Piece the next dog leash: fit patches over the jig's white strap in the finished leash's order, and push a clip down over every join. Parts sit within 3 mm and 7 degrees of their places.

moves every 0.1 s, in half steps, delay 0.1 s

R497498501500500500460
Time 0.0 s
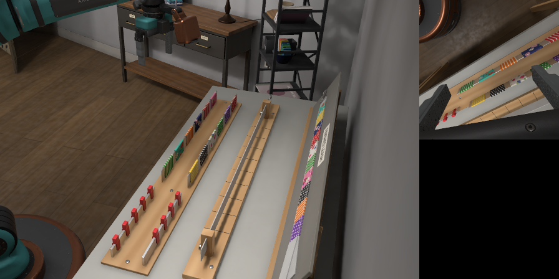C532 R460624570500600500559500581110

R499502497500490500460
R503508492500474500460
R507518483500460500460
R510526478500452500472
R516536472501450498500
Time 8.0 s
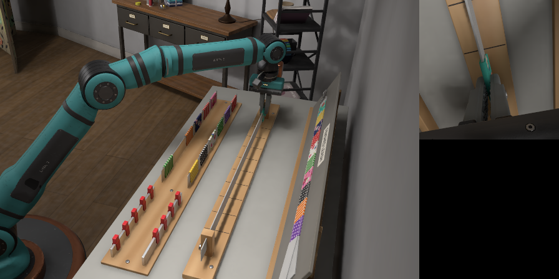C532 R550684599500600500404500530006

hold
R497500501500500500524
hold
hold
hold
R497490498
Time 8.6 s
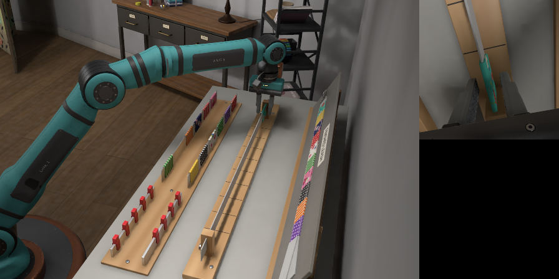C532 R550684599500600500404500530030

R497468498
R493444493
R470432466
R446438433
R420458403
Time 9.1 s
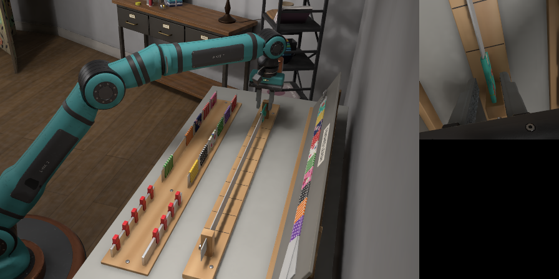C532 R549678598500600500404500530030

R412474390
R408490385
R408496385
R406496384
R406496384
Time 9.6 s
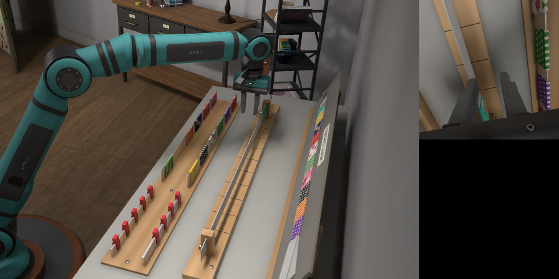C532 R533673575500600500404500530030

R406496384
R406496384
R408496385
R408496385
R408498385
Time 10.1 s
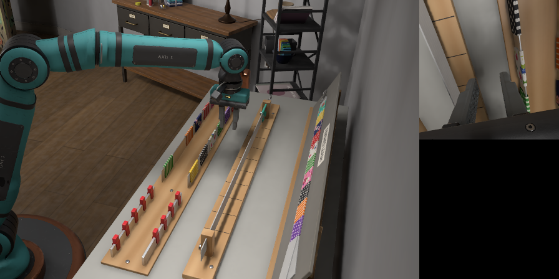C532 R515673551500600500404500530030

R406498384
R406504384
R410516389
R428548410
R449576436
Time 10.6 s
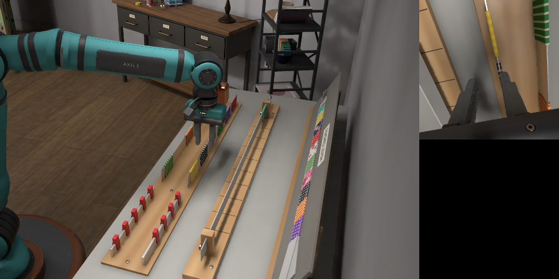C532 R496674526500600501404500529030

R471586467
R485576486
R493546496
hold
hold
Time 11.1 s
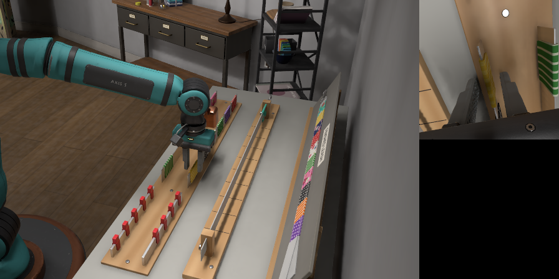C532 R490689518500600500404500530030

hold
R499496502500500500470
hold
hold
R497498501
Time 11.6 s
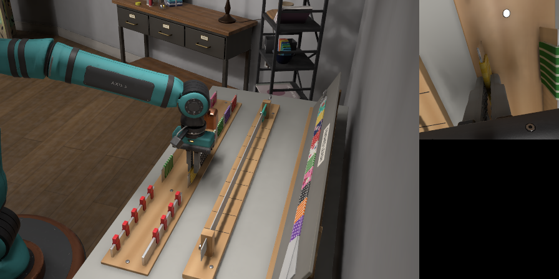C532 R490690518500600500404500530006

R497494498
R497472498
R497444501
R501410503
R508392513
R531400537
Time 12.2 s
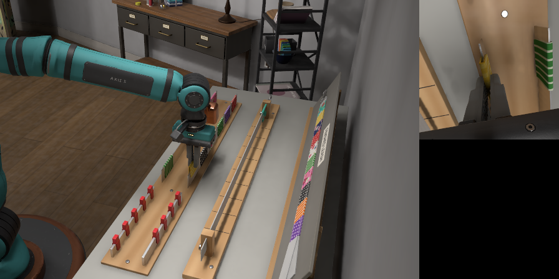C532 R490683518500600500404500530006

R557426566
R578460589
R587484600
R588494603
R588496603
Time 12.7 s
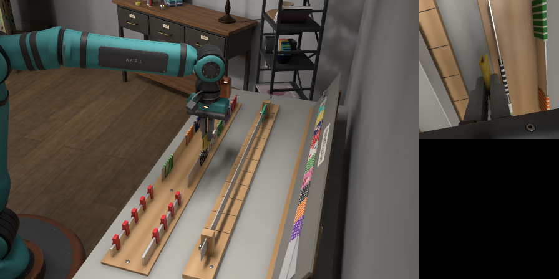C532 R502669531500600500405500530006

R588498603
R590498604
R590498604
R590498604
R588498603
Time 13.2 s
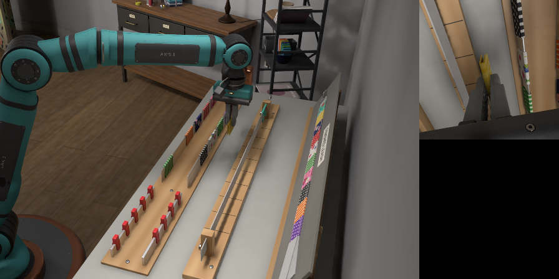C532 R520669553500600500404500530006

R586498602
R587500600
R582504597
R567514580
R548522558
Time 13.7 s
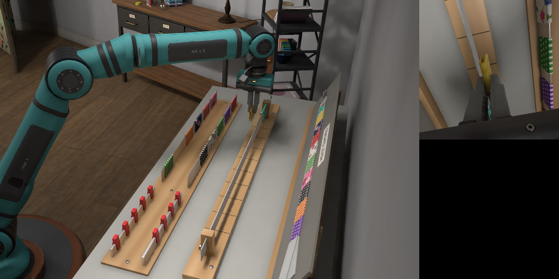C532 R538669574500600500404500530006

R525518531
hold
hold
hold
hold
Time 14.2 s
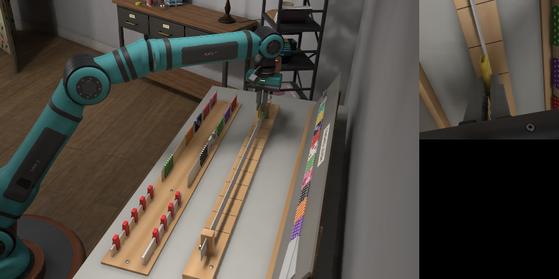C532 R545672582500600500404500530006

R497506501
R497516501
R497534501
R497548501
R497552501
R497550501
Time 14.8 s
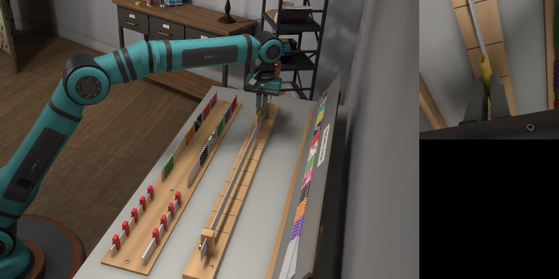C532 R545677582500600500404500530006

R497532501
hold
hold
hold
R497502501500500500524
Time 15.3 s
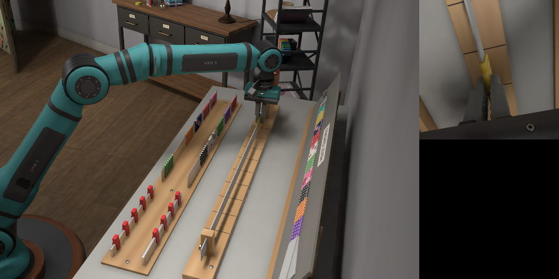C532 R545684582500600500404500530006

hold
hold
hold
R498482499
R498460499
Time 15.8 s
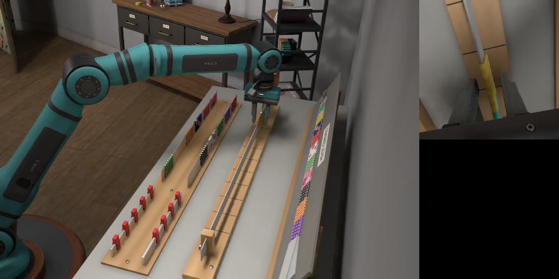C532 R545685583500600500404500530030

R480440501
R450432508
R415442514
R388460518
R375478519
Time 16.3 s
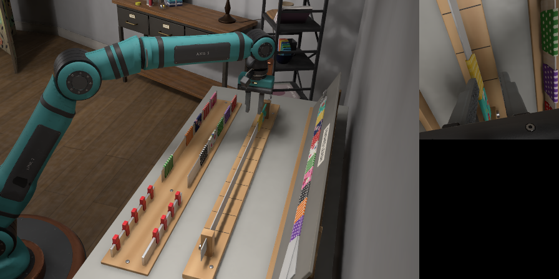C532 R537674584500600500404500530030

R368490519
R368496519
R367498521
R370506520
R371516521
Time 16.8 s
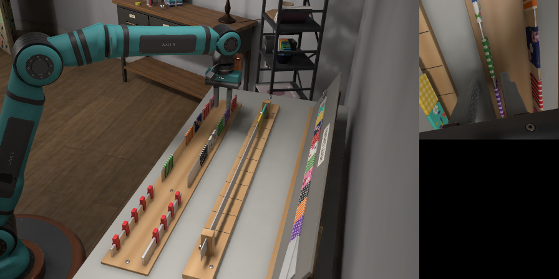C532 R510673587500600500404500530030

R391538517
R423568512
R458582506
R482578502
R492552502
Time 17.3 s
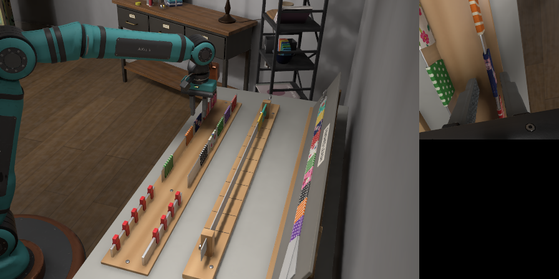C532 R492684589500600500404500530030

R496524499
hold
R498498499
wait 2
R497498501500500500470
hold
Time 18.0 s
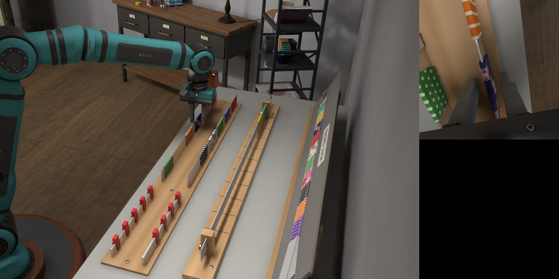C532 R492690589500600500404500530030

hold
hold
hold
hold
R497482501
R497456501
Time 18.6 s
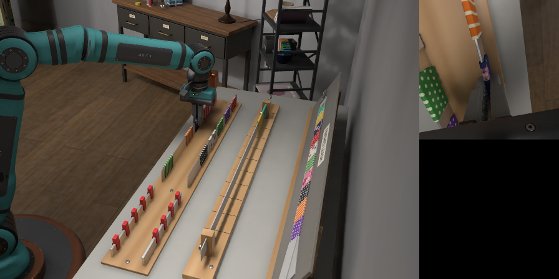C532 R492690589500600500404500530006

R501422498
R507392493
R532392480
R567414463
R599450448
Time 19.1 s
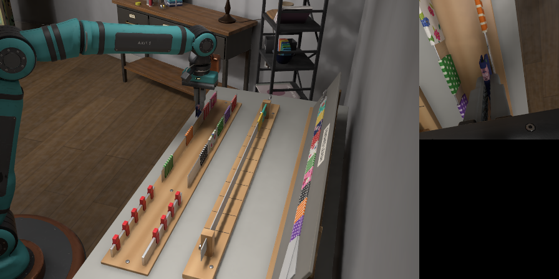C532 R495673588500600500404500529006

R618478436
R623492432
R623496432
R623498432
R622502434
